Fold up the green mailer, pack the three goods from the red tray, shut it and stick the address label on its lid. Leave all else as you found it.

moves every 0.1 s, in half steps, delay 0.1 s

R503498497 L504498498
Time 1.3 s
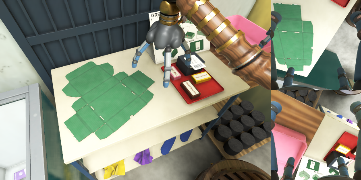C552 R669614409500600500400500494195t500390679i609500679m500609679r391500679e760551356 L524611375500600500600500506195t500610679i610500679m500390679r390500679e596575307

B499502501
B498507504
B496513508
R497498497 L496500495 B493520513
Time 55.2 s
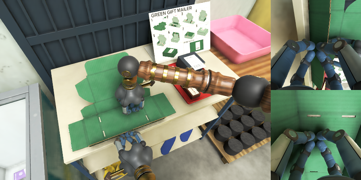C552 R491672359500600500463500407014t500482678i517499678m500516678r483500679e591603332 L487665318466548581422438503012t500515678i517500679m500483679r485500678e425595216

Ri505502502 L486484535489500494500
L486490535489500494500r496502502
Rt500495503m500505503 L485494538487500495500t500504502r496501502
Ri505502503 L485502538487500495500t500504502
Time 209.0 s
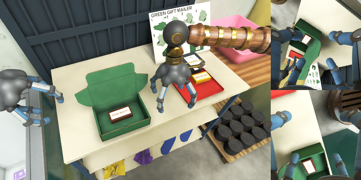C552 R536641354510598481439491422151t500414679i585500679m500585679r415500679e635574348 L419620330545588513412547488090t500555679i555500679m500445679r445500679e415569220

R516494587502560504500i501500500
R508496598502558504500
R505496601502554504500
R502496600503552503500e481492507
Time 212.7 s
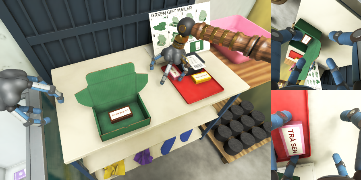C552 R541667416481598492409485538151t500414679i586500679m500586679r414500679e627584346 L419620330545588513412547488090t500555679i555500679m500445679r445500679e415569219

Rt500506500i495500500m500495500r505500500
Rt500511500i489500500m500490500r510500500
Rt500511500i489500500m500489500r511500500
Rt500507500i490500500m500490500r511500500
Rt500504500i495500500m500495500r504500500
Rt500495500i496500500m500497500r503500500
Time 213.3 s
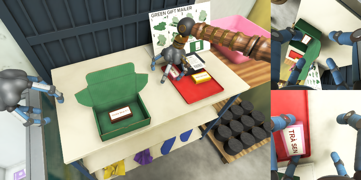C552 R541667416481598492409485538131t500425679i575500679m500575679r424500679e627584346 L419620330545588513412547488090t500555679i555500679m500445679r445500679e415569219

Rt500503500i487500499m500487499r513499499
Rt500511499i476500497m500476497r525499497
Rt500517498i475500495m500474495r526498496
Rt500517498i480500496m500480496r523495496
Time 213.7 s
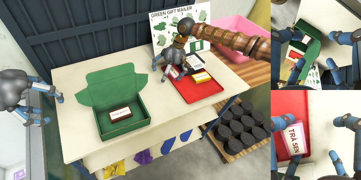C552 R541667416481598492409485538119t500424679i563500678m500563678r431503679e627584346 L419620330545588513412547488090t500555679i555500679m500445679r445500679e415569219

Rt500517498i491500499m500491499r516488498
Rt500512499i502500502m500503502r510486499
Rt500509500i509500503m500509503r507487500
Rt500507500i511500503m500511503r506489500
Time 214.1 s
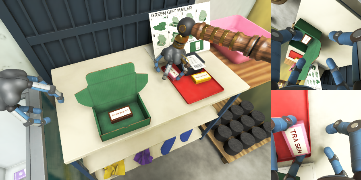C552 R542667416481598492409485538098t500427679i545500675m500545675r436508678e627584346 L419620330545588513412547488090t500555679i555500679m500445679r445500679e415569220

Rt500506500i510500502m500509502r505491500
Rt500505500i507500501m500507501r505492500
Rt500504500i505500500m500505500r505493499
R504496498i504500500m500504500r505494499
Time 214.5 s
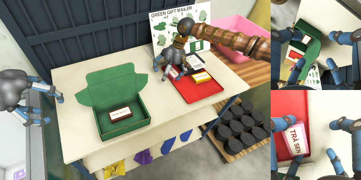C552 R541667416481598492409485538110t500427679i556500678m500556678r432505679e627584346 L419620330545588513412547488090t500555679i555500679m500445679r445500679e415569219

Rt500504500i503500500m500503500
Ri503500500m500503500r505495500
Rt500503500
hold
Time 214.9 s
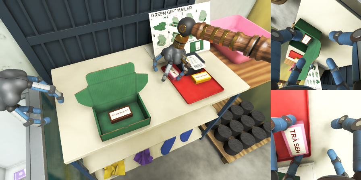C552 R542667416481598492409485538115t500426679i560500678m500560678r431504679e627584346 L419620330545588513412547488090t500555679i555500679m500445679r445500679e415569219

R501492497
R501468497
R504440498
R503426497
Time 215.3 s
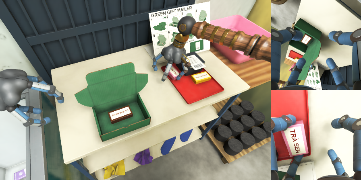C552 R542666416481598492409485538117t500426679i562500678m500562678r430504679e628583346 L419620330545588513412547488090t500555679i555500679m500445679r445500679e415569219

R500428496e497464517
R499430498
R502434499
R502458499
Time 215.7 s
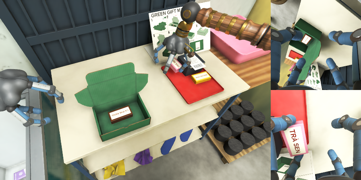C552 R542649416481598492409485538117t500426679i562500678m500562678r430504679e631576348 L419620330545588513412547488090t500555679i555500679m500445679r445500679e415569219

R501486497
hold
hold
R499496454500474500500
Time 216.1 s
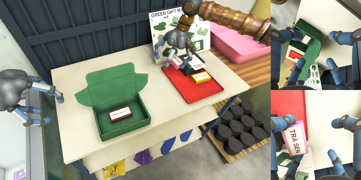C552 R542643416481598492409485538117t500426679i562500678m500562678r430504679e632574349 L419620330545588513412547488090t500555679i555500679m500445679r445500679e415569220

R495496412500448500500e517508494
R494496397500440500500e518504496
R495496394499440498500
R493498395497440499500
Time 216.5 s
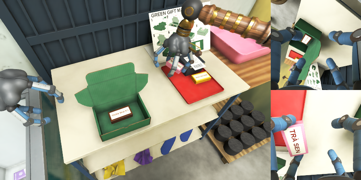C552 R541643404483598488402485514117t500426679i562500678m500562678r430504679e637575348 L419620330545588513412547488090t500555679i555500679m500445679r445500679e415569219

R492498398497440499500
R494498397497440499500e497504499
R494498397497440499500e496498502
R495498394497440499500e490498502
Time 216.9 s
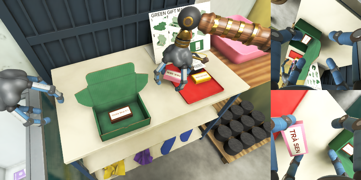C552 R540643381491598482406486469117t500426679i562500678m500562678r430504679e640577346 L419620330545588513412547488090t500555679i555500679m500445679r445500679e415569220

R493496395497440499500e486500502
R493496395497440499500e482500504
R490498397497440499500e474500505
R475500404497448499500e455502508
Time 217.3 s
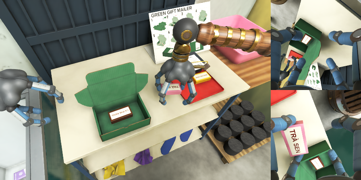C552 R538642355501598480434486426117t500426679i562500678m500562678r430504679e640577346 L419620330545588513412547488090t500555679i555500679m500445679r445500679e415569220

R455500413499458498500e434500511
R429500433500474500500e416500510
R413502454498488501500e404500507
R405504467e398500503
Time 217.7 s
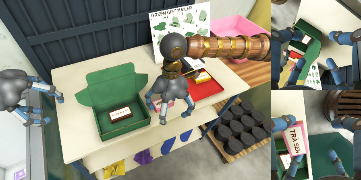C552 R529643337508598482460486409117t500426679i562500678m500562678r430504679e627577348 L419620330545588513412547488090t500555679i555500679m500445679r445500679e415569220

R404502469e398500499
R406502469e402500493
R407502470e402498488
R405502471e402496484
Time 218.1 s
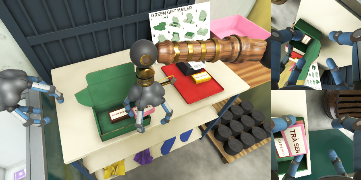C552 R507644330509598480462485409117t500426679i562500678m500562678r430504679e605576348 L418620330545588513412547488090t500555679i555500679m500445679r445500679e415569220

R412502472e409494480
R448500482
hold
R505496502
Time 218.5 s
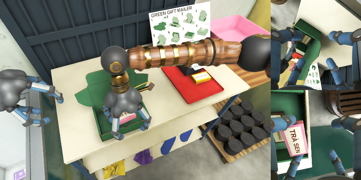C552 R489645324510598480462485409117t500426679i562500678m500562678r430504679e587575345 L418620329545588513412547488090t500555679i555500679m500445679r445500679e415568220

hold
hold
hold
R500500500
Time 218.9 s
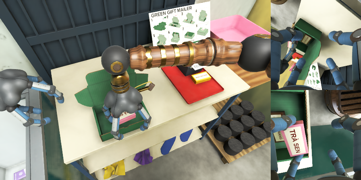C552 R489644325508598480462485409117t500426679i562500678m500562678r430504679e588575345 L419620330545588513412547488090t500555679i555500679m500445679r445500679e415569220

R503500501
hold
hold
hold
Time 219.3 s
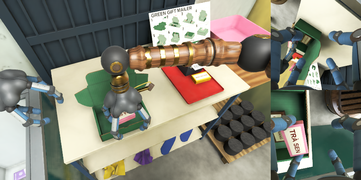C552 R489645325508598481462485409117t500426679i562500678m500562678r430504679e588575345 L418620329545588513412547488090t500555679i555500679m500445679r445500679e415569219

hold
R501528502500504500500
R501554502500508500500
R501560502500508500500
